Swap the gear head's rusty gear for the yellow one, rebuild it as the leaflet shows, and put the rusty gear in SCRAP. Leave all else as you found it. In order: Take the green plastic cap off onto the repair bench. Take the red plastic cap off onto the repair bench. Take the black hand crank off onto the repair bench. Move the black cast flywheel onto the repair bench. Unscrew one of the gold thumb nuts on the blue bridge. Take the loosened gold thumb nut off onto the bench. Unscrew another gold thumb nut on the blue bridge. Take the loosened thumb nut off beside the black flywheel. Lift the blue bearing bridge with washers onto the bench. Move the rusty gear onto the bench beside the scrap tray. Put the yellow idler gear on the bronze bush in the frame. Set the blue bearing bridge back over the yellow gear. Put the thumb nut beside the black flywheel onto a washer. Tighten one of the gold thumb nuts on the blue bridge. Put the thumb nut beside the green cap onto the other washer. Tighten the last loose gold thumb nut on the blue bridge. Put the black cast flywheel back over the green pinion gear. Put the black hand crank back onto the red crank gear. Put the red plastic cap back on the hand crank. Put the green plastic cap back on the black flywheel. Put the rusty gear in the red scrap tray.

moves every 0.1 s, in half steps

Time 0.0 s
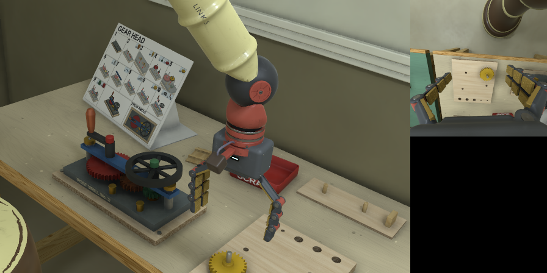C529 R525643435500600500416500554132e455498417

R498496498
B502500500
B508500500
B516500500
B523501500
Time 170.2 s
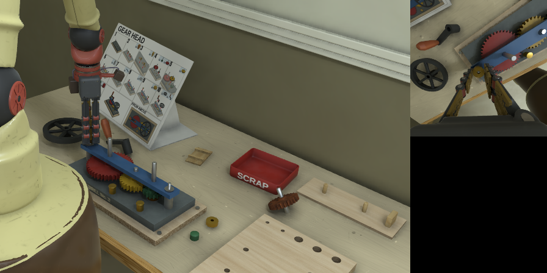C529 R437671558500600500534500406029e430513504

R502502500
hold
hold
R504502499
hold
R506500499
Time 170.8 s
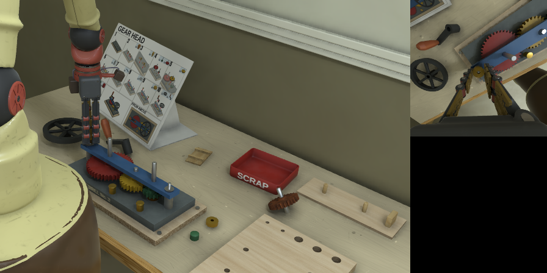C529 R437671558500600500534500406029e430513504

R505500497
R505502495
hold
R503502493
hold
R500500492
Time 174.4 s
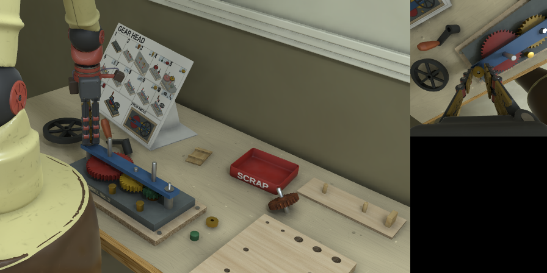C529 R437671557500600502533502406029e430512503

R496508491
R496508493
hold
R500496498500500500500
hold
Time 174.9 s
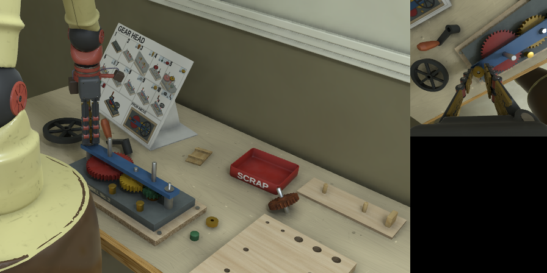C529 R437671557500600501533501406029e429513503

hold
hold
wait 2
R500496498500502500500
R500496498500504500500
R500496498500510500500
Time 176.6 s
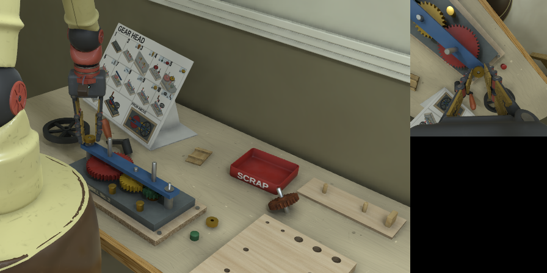C529 R437671558501600501401501489029e429513504

R500498498500610502500
R500498498500610502500
R500498498502608502500
R500498498502608502500
R500498498503610503500
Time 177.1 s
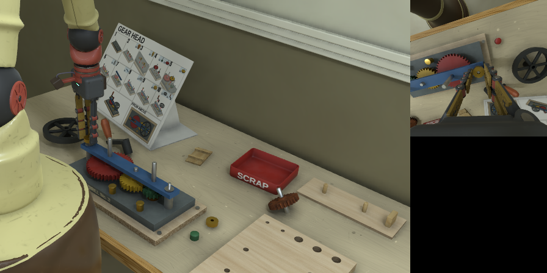C529 R437671558501600501448500586029e429513504

R500498498503610503500
R500498498502608502500
R500498498502608502500
R500498498502610502500
R500498498502610502500
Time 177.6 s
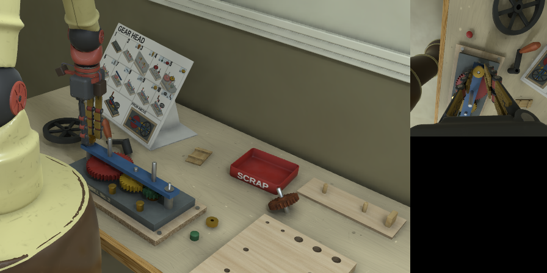C529 R437671558501600501547499588029e429513504

R500498498502608502500
R500498498502608502500
R498498498500608502500
R498498498500602502500
R500498498500564502500
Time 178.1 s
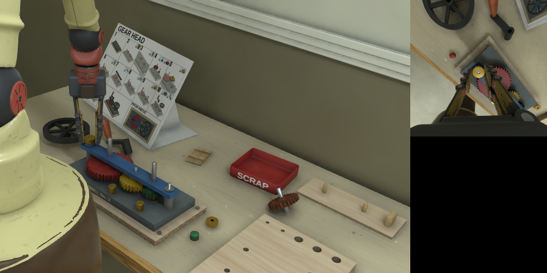C529 R437671557501600501599499512029e429513503

hold
hold
hold
R502496498500500500500
hold
hold
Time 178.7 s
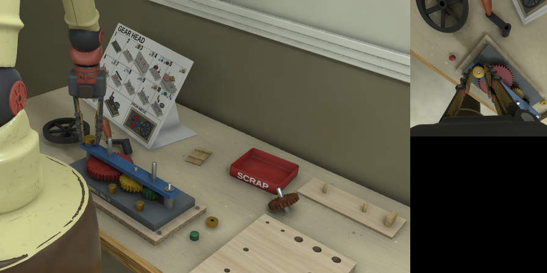C529 R437671558501600501600499508029e429513503

hold
R500496498500498500515
R500498498502490500508
R500498498502448500500
R500498498500404500500
R500498498500386500500
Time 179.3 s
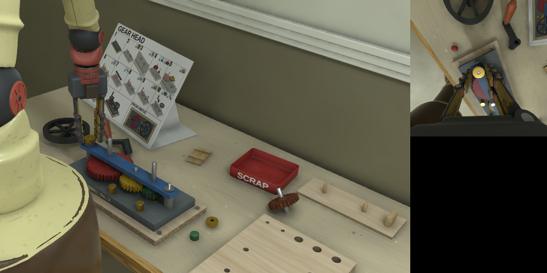C529 R437672558500600501584499554038e429513504

R500496498500382500500
R501496496500380500500
R501496496500380498500
R501496496502382498500
R500496498502382500500
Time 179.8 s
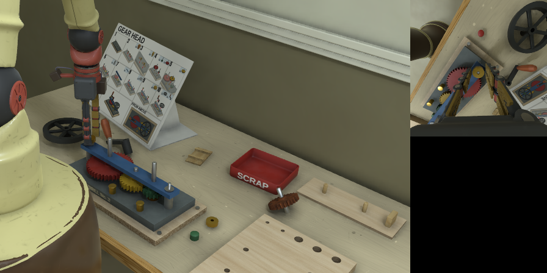C529 R437671558500600502488498599038e429513503

R501498496500382500500
R501498496500382498500
R502496498500380498500
R500496498500380498500
R502496498500382498500
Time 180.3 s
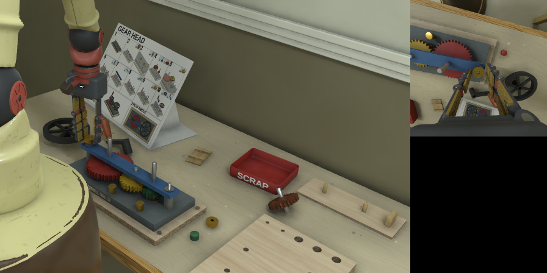C529 R437672558500600501405500532038e429513503

R501498496500382500500
R502496498500382500500
R502496498500382498500
R500496498502380498500
R499498496502380500500
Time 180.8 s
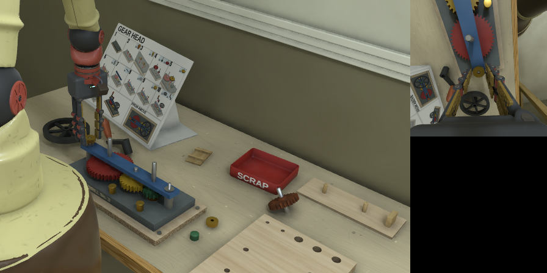C529 R437671558500600501423501436038e429513503

R499498496500382500500
R502496498500382498500
R502496498502382498500
R500496498500382500500
R499496496500382500500
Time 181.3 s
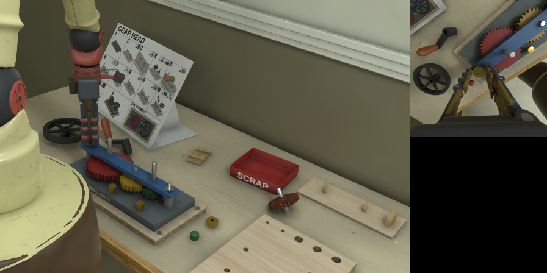C529 R437671558500600501535501406038e429513503

R502496498502380498500
R501498496502380498500
R500496498500390500500
R500496498500432500500
R502496498500476500500
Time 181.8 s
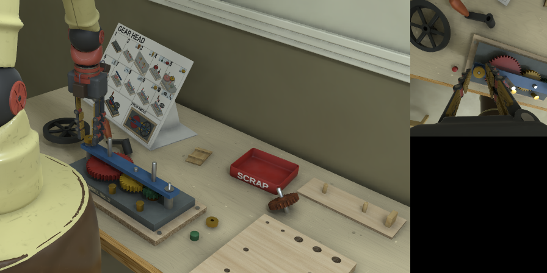C529 R437672558500600501594500466038e429513503

hold
hold
R501498496500502500484
hold
R500496498502504500500
R500496498502512500500
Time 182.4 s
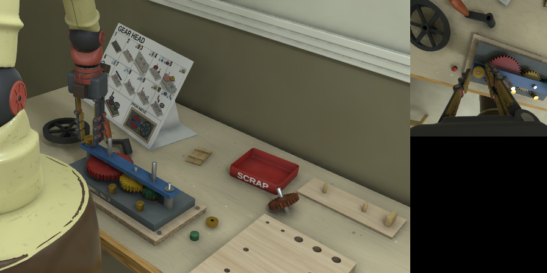C529 R437672558500600501594500466038e429513503

R499496496500548500500
R502496498500588502500
R500496498500606502500
R500496498500610502500
R500496498500610502500
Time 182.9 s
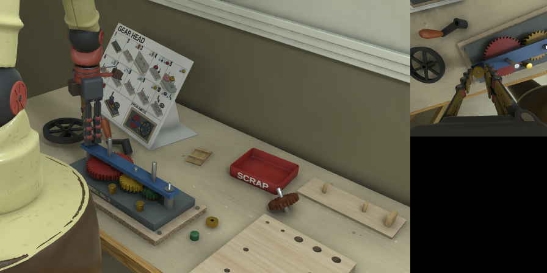C529 R437672557500600502543501410030e429513503

R500496498500610502500
R500496498500610502500
R500496498500610502500
R500496498500610502500
R500496498500610502490
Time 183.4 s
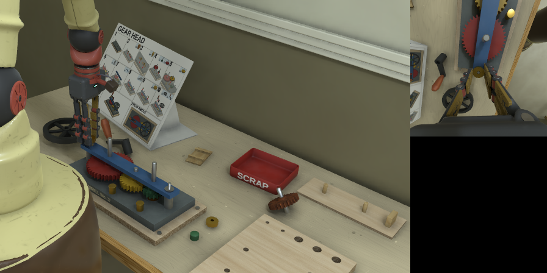C529 R437672558501600501444501417029e429513503

R500496498502610502500
R500496498502610502500
R500496498502610502500
R500496498502612502500
R500496498503612503500
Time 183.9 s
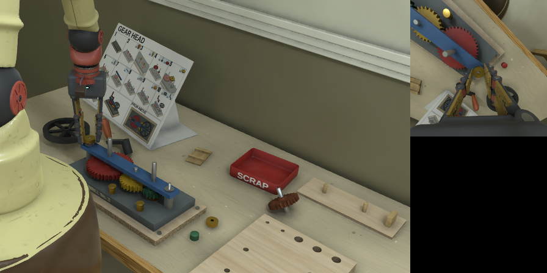C529 R437672557501600501400501507029e429513503

R500496498503610503500
R500496498500610502500
R500496498500610502500
R500496498501610504500
R500496498503610503500
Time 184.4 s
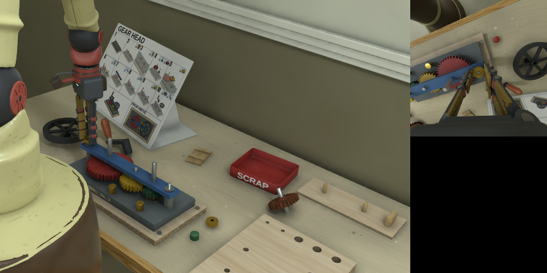C529 R437672558501600501455500590029e429513503

R500496498502610502500
R500496498502610502500
R500496498502610502500
R500496498502610502500
R500498498502610502500
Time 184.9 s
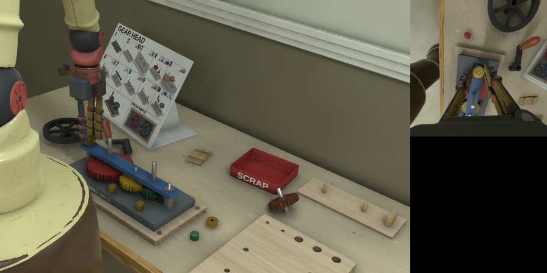C529 R437672558500600501555499584029e429513503

R500498498500610502500
R500498498500610502500
R500498498500604502500
R500496498500564502500
R500496498502522500500
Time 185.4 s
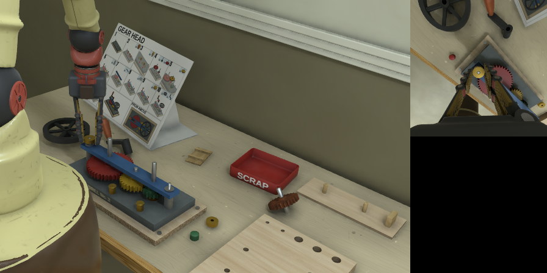C529 R437672558500600501600499509029e429514503

hold
R500496498500500502500
hold
hold
R500496498500498500514
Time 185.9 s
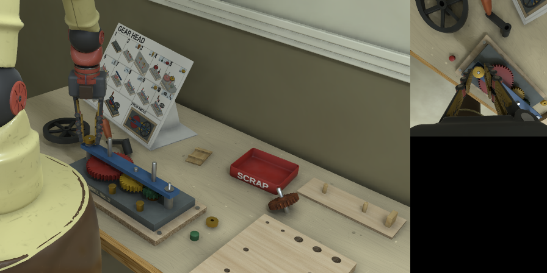C529 R437672558501600501600499508029e429513503

R500496498500490500508
R500496498502448502500
R500496498502404500500
R500496498500384500500
R499498496500380500500
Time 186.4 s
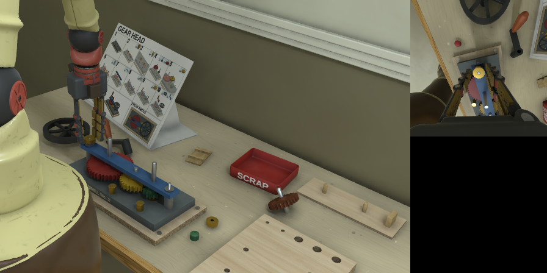C529 R437672558500600501570499571038e429513503

R501498496500380500500
R503496495500382498500
R502496498500382498500
R499496496500380500500
R501498496500380500500
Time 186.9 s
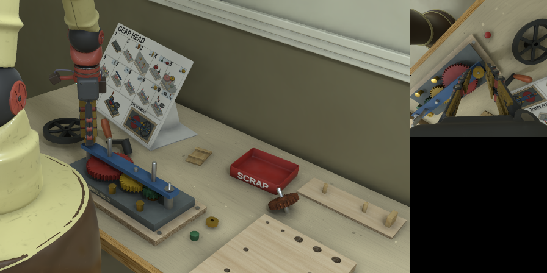C529 R437672558500600501466499594038e429514503

R502496498502382500500
R502496498502382500500
R502496498500382498500
R501498496500382498500
R500498498500380498500
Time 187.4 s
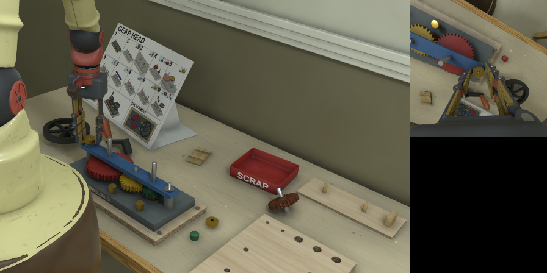C529 R437672558500600501401500510038e429514503

R500496498500380498500
R500496498500382500500
R501496496502382500500
R501496496502382500500
R502496498500382498500
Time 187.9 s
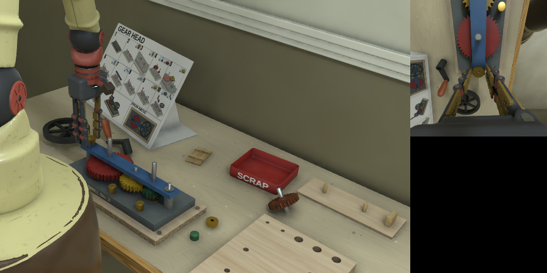C529 R437672558500600502448501415038e430513503

R502498498500382498500
R500498498500380498500
R500496498502380500500
R499496496502382500500
R501496496500382498500
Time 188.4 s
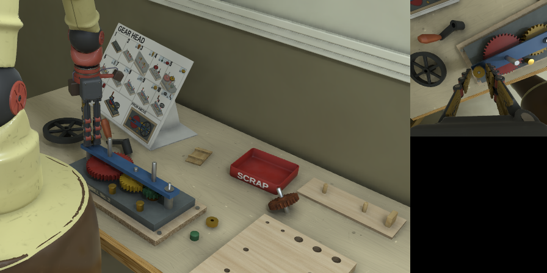C529 R437672558500600502545501411038e429514503

R501496496500382498500
R500496498500390500500
R502498498500432500500
R502498498500476500500
hold
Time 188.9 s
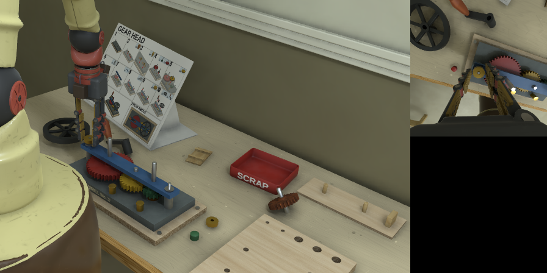C529 R437672558500600501594500466038e429514503

hold
R499496496502502500484
hold
R502496498500502500500
R502496498500510500500
R502496498500548502500
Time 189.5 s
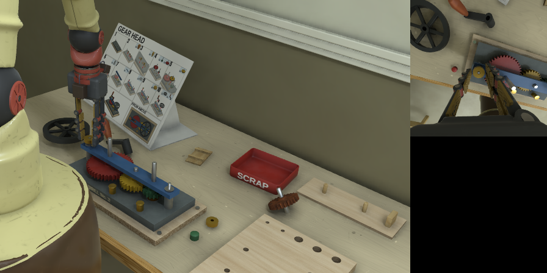C529 R437672558500600501593500463036e429514503

R500496498500590502500
R500496498500608500500
R500496498500610500500
R502496498500610502500
R502496498500610502500
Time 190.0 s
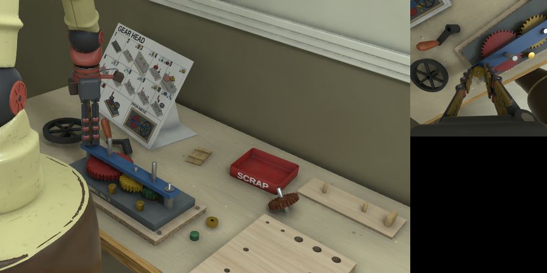C529 R437672558500600501524501403029e429514503

R500496498500610502500
R500496498500610502490
R500496498500610502500
R499496496500610502500
R499498496500610502500
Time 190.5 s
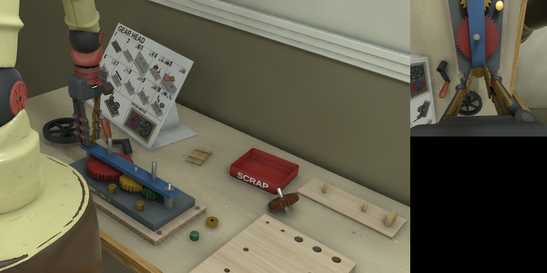C529 R437672558500600501428501431029e429514503

R499498496500610502500
R500498498500610502500
R500498498500610502500
R500498498500610502500
R500498498502610502500
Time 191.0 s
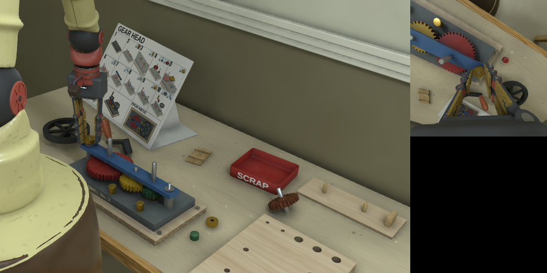C529 R437672558501600501404501527029e429514503

R500498498502610502500
R500498498503610503500
R500498498503610503500
R500498498503610503500
R500498498502610502500
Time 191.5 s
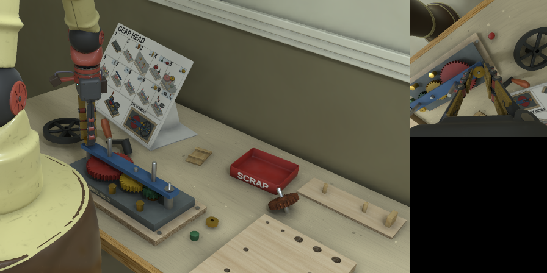C529 R437672557501600501465499594029e429514503

R500498498502612502500
R500498498502612502500
R500498498502610502500
R500498500502610502500
R500498500502610502500
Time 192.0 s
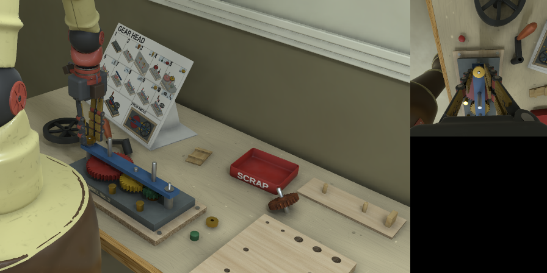C529 R437672557500600501571499570029e429514503

R500498500502610502500
R500498500500602502500
R500498500500564500500
Re503498512
R500496498502504502500
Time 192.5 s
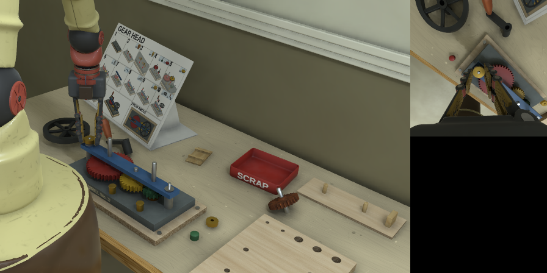C529 R437672557500600501600499508029e429514503

hold
hold
R500496500500498500514
R500496500500488500508
R500496498500448500500
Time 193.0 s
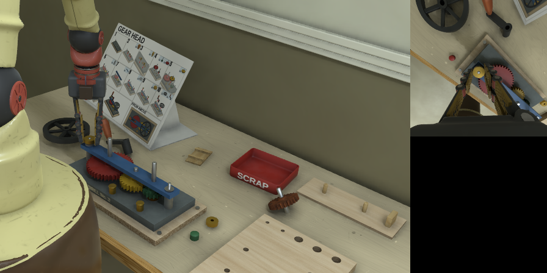C529 R437672557500600501599499510029e429514503

R502496498502404500500
R500498498502382500500
R501498496500380500500
R501496496500382500500
R502496498500382498500
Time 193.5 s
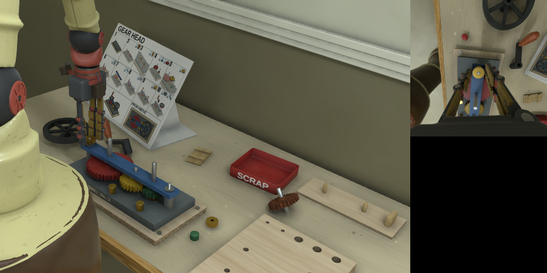C529 R437672558500600502543499590037e430514503

R502496498500380498500
R500496498500380500500
R501498496500382500500
R501498496500382498500
R502496498502380498500
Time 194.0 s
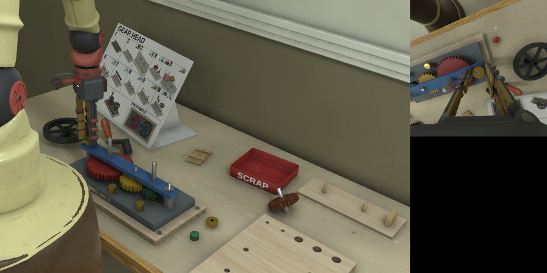C529 R437672558500600501437499578037e429514503

R500496498500380500500
R501496496500382500500
R502496498500382500500
R502496498500382498500
R500498498502382498500
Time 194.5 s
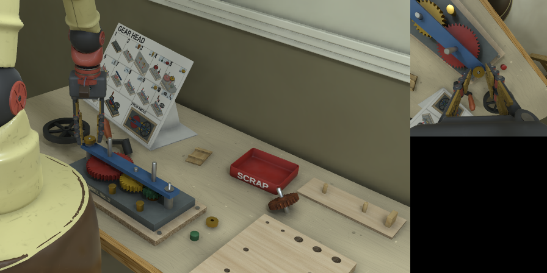C529 R437672558500600501403500477037e430514503

R499498496502382500500
R499496496500382500500
R502496498500380498500
R502496498502380498500
R500496498502382500500
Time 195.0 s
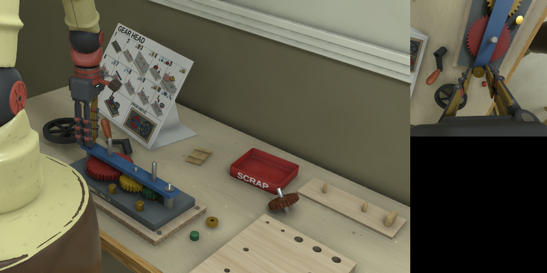C529 R437672558500600501480501402037e429514503

R500496498500382500500
R501498496500382498500
R502498498502382498500
R500496498502380500500
R499496496500388500500
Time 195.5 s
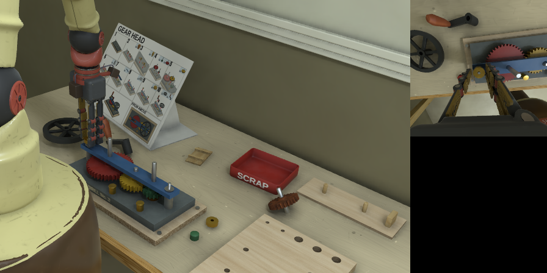C529 R437672558500600502579501439037e429514503

R501496496500432498500
R502496498500476500500
hold
hold
R501496496500502500484
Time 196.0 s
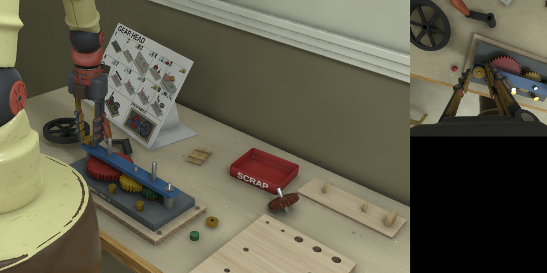C529 R437672558500600501594501466037e430514503

R501496496500504500500
hold
R500498498502510500500
R500498498502548500500
R500498498500588500500
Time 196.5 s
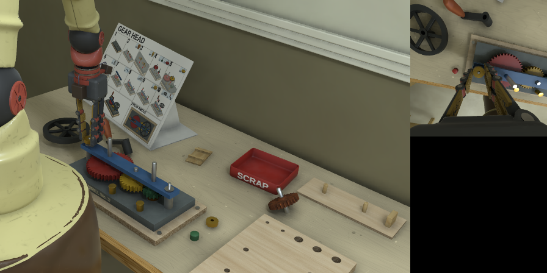C529 R437672558500600502587501451030e429514503

R500498498500606502500
R500498498500610502500
R500498498500612502500
R500498498500610502500
R500498498500610502500
